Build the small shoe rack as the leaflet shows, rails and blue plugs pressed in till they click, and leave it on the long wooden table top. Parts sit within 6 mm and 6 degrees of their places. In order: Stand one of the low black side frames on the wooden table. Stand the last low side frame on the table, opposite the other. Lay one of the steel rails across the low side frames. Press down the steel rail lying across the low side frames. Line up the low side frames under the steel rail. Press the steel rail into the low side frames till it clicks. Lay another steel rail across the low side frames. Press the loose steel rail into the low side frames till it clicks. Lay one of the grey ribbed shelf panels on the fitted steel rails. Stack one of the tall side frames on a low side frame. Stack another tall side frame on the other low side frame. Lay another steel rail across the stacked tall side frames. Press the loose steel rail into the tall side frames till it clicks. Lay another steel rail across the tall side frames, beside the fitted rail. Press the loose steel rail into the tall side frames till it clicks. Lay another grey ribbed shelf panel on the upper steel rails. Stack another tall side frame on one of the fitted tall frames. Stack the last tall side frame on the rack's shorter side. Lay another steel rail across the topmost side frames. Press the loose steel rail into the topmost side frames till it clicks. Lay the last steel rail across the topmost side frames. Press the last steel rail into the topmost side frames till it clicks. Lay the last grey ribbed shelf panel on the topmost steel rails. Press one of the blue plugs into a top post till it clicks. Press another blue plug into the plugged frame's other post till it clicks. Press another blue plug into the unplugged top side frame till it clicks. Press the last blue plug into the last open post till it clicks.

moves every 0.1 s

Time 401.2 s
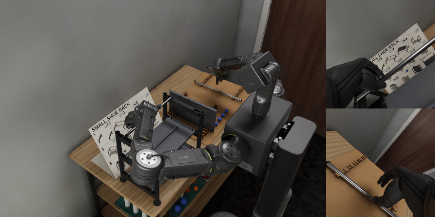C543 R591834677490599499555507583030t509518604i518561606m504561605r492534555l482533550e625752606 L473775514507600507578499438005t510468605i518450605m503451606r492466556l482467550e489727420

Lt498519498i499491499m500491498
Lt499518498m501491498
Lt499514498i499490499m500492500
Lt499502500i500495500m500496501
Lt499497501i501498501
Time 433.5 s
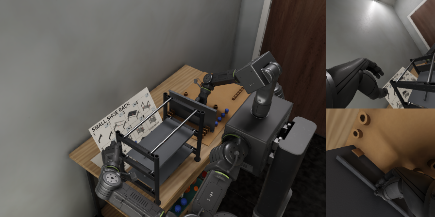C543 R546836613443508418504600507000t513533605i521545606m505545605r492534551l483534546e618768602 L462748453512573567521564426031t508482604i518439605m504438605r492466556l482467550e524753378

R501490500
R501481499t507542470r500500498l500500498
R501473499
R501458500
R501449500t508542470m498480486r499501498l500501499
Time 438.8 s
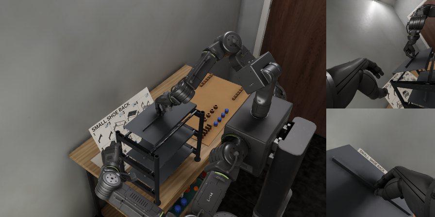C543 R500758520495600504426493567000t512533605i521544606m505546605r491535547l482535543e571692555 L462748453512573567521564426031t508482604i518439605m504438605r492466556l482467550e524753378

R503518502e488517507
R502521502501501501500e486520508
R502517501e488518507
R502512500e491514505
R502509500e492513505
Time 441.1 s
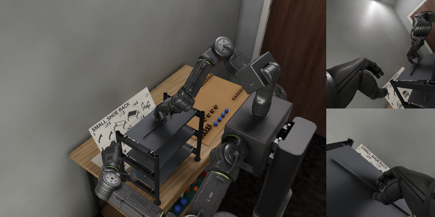C543 R501769520494600505426492567019t513524604i521556605m505555605r491535549l482534545e565701559 L462748453512573567521564426031t508482604i518439605m504438605r492466556l482467550e524753378

Rt500497500i499502500l500499503
Rl500500503
Rr500500502l500500501
Rr500500502l500500501
Rl500500501
hold
Rr500500501
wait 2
R503483505t500494500i500506500m500506499e510486498
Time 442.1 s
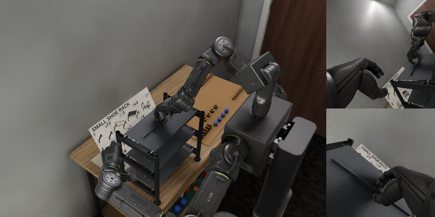C543 R501769520494600505426492567022t513522604i520556605m505556606r492534555l481534549e565701559 L462748453512573567521564426031t508482604i518439605m504438605r492466556l482467550e524753378

R506467510500498500500t500491500i500509500m500509499e523471497
R510460518500496500500m500508500e534462499
R516465524499494500500e539464505
R521477533499492500500e540476520
R526486542499490499500m500501500e541488535
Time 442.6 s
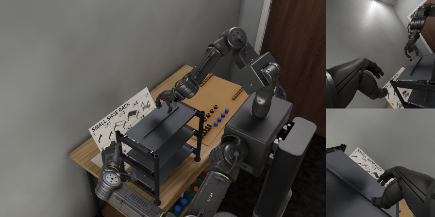C543 R505756527494600504423492563039t513513604i520565605m505565605r492534555l481534549e578689561 L462748453512573567521564426031t508482604i518439605m504438605r492466556l482467550e524753378

R531498550500488499500e544501547
R535507555500487499500e547514557
R538515556500486499500
R539519556499486499500
R540524554500486498500
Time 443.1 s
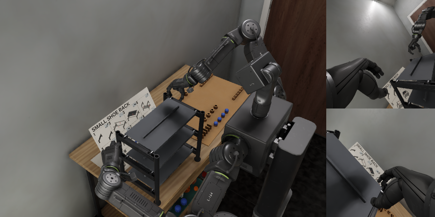C543 R519759550494600502412493547040t513513604i520565605m505566605r492534555l481534549e599694584 L462748453512573567521564426031t508482604i518439605m504438605r492466556l482467550e524753378

R540526553500487498500e558535542
R540529551500487498500e560537535
R540530550500487499500e562546532
R540532548500487499500e564559529
R541533548500487499500e565566522
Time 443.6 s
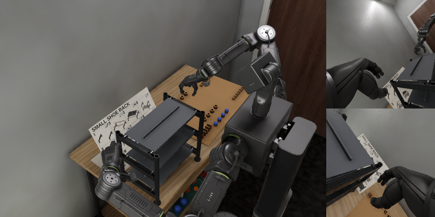C543 R535771571495600501404495528040t513513604i520565605m505566605r492534555l481534549e625712600 L462748453512573567521564426031t508482604i518439605m504438605r492466556l482467550e524753378

R542534547500487498500e564564511
R543534546500487499500e562558500
R544535545500487499500e559551492
R544535543500487499500
R545536542501488498500
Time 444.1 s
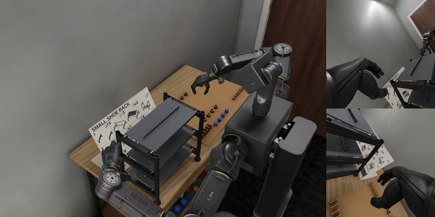C543 R553786590496600499401496509040t513513604i520565605m505566605r492534555l481534549e652737601 L462748453512573567521564426031t508482604i518439605m504438605r492466556l482467550e524753378

R545537541501488499500
R545538540501488499500
R545539538501487499500
R545539537501487499500
R545540535501488499500
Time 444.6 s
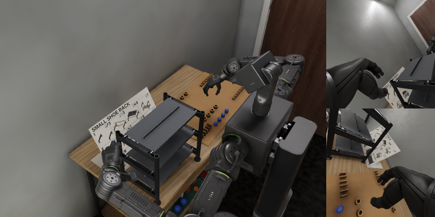C543 R572802607498600499400498491040t513513604i520565605m505566605r492534555l481534549e666746593 L462748453512573567521564426031t508482604i518439605m504438605r492466556l482467550e524753378

R545542534501489499500
R544544533501489498500
R543546531501489498500
R541548529501489499500
R537552526501491499500
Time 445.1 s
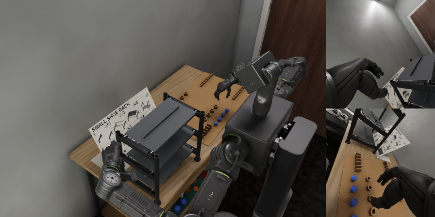C543 R590821621499600499403499475040t513513604i520565605m505566605r492534555l481534549e668747592 L462748453512573567521564426031t508482604i518439605m504438605r492466556l482467550e524753378

R532553522501492499500e477500515
R524550515501494499500e475504515
R516542509
R508527504e484505507
R504513501e493504502
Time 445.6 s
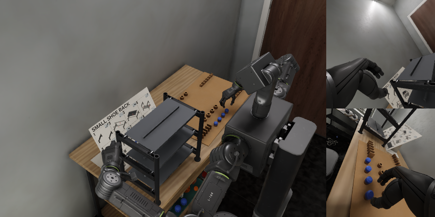C543 R600841627500600499405500467040t513513604i520565605m505566605r492534555l481534549e658748598 L462748453512573567521564426031t508482604i518439605m504438605r492466556l482467550e523754378

Re499504498
hold
hold
hold
hold
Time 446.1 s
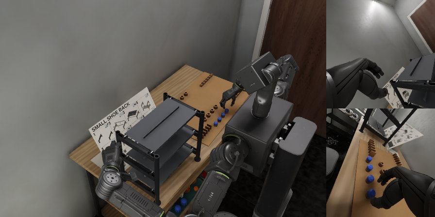C543 R600842627500600500405500467040t513513604i520565605m505566605r492534555l481534549e658749597 L462748453512573567521564426031t508482604i518439605m504438605r492466556l482467550e523753378

hold
hold
hold
R500499498
hold
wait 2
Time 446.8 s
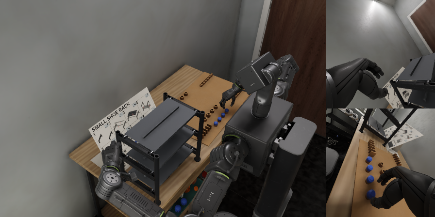C543 R600842627500600500405500468040t513513604i520565605m505566605r492534555l481534549e658749597 L462748453512573567521564426031t508482604i518439605m504438605r492466556l482467550e523753378

hold
R501506501500499500500
R502512503
R501515502
R501515501
R501512500
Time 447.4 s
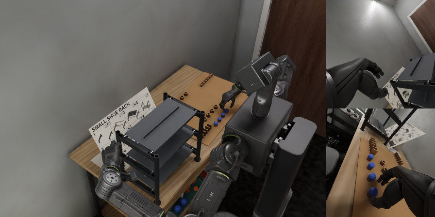C543 R600846628500600499406500467040t513513604i520565605m505566605r492534555l481534549e655751599 L462748453512573567521564426031t508482604i518439605m504438605r492466556l482467550e523753378

R501511499e496508500
R501509499
R501508499
R501505500
hold
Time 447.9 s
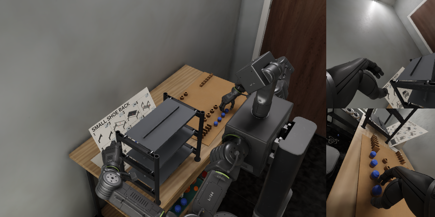C543 R600850628500600499406500467040t513513604i520565605m505566605r492534555l481534549e653754599 L462748453512573567521564426031t508482604i518439605m504438605r492466556l482467550e524753378

hold
hold
Rt500503500i500497500m500497500l501499501
Rt500509500i500492500m500492500
Rt500512500i500488500m500488500
Rt500506500i500494500m500494500
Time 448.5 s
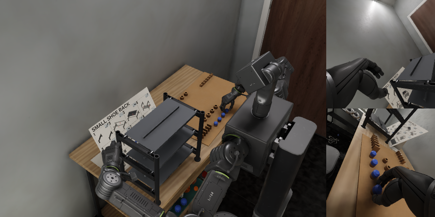C543 R600851628500600499406500467022t513522604i520556605m505557605r492534555l482533550e653754599 L462748453512573567521564426031t508482604i518439605m504438605r492466556l482467550e524753378

Rt501511498i499495499m500495498r500500499l500500499
Rt503526490i498488496m500488495r500500497l500500498
Rt505539479i497480492m499481490
R500500499t505538478i497478491m499480490l501500498
Ri497478491m499480490r500500498l501501498
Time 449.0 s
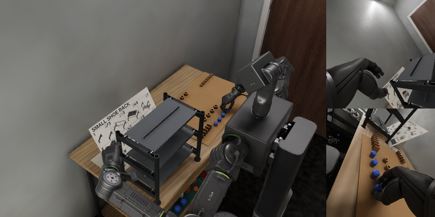C543 R600851628500600500406500467014t513527603i520555605m503553604r492534553l482533548e653754599 L462748453512573567521564426031t508482604i518439605m504438605r492466556l482467550e524753378

Rt505535480m501481491r500500498
Rt504532483i497480492m501484492r500500498l500500498
Rt503528487i496484494m500485493r500500498l500500498
Rt503523490i495487495m502489495r500500498
Rt503518494i495489497m502492497r500500498l500500498
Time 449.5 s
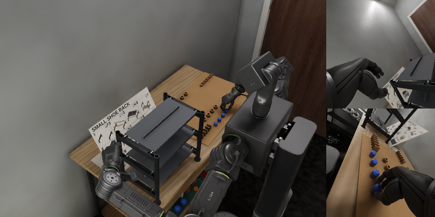C543 R600851628500600500406500467014t512527603i522555605m504553604r492534550l482534545e653754599 L462748453512573567521564426031t508482604i518439605m504438605r492466556l482467550e524753378

Rt502515495i496491497m501493497r500501498l500501498
R501497499t502512496i497492498m501495498
R501493500t502511497
R501488500t501508498i498493498m501497499r500501499l500501499
R501483500t501510497i498492497m500496498
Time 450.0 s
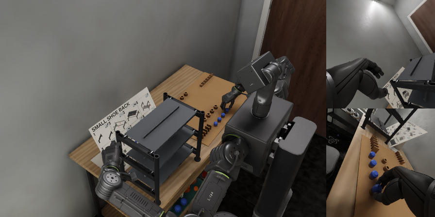C543 R600848628500600499406500467017t513525604i520555605m505553605r492535548l482535543e654753599 L462748453512573567521564426031t508482604i518439605m504438605r492466556l482467550e524753378

R501478499t501513496i499491497
R501473500t501515495m500495498
R500475500t501517494i498489497m500494498
Rt501518494m500493498
Rm500493497
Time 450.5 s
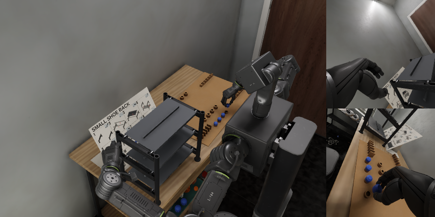C543 R600840628500600500406500467016t513526604i520555605m504553605r492536547l482535542e659749597 L462748453512573567521564426031t508482604i518439605m504438605r492466556l482467550e524753378

Ri498488496
hold
R501499499t502516495i499489497
R499496497t501515495m501494498
R486484490500499501500
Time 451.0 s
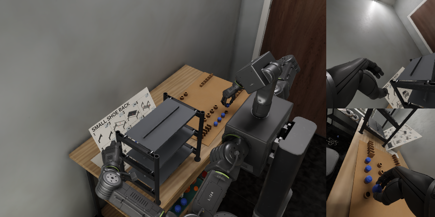C543 R600839627500600499406500467016t513525604i521555605m505553605r492536547l482535542e660749597 L462748453512573567521564426031t508482604i518439605m504438605r492466556l482467550e524753378

R471470481i498490497m501495498
R459459474t501514496i498491497m500495498
R455456471500499500500t502513496
R454455471t502514496
R454455471499499500500t502516494i498490496m500494497
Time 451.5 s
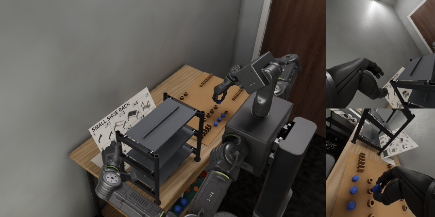C543 R582822617500600500406500465016t512525604i521555605m505553605r492536547l482535542e662747596 L462748453512573567521564426031t508482604i518439605m504438605r492466556l482467550e524753378

R455454472499499501500t502517494i497489496
R455454471499498501500t502518493m500493497
R455455471t503521492i497487496m500491497
R455455471t503523491i498486495m500490496
R455455471t503524490i498485494m500489495
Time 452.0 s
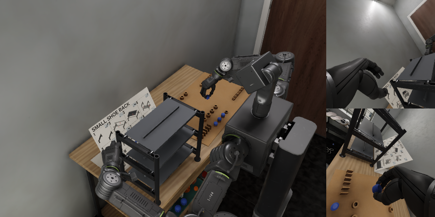C543 R563803605500600499407500464015t513526604i520555605m505553605r492536547l482535542e655746599 L462748453512573567521564426031t508482604i518439605m504438605r492466556l482467550e524753378

R455455471499499500500m500490495
R454455471t502516494i498489496m500494497r499501499e462489513 Le500500500
R454456471499498501500t502514496i498490498m500495498
R454456471t502513496i498491497
R454457470t502515496i498490497m500494498
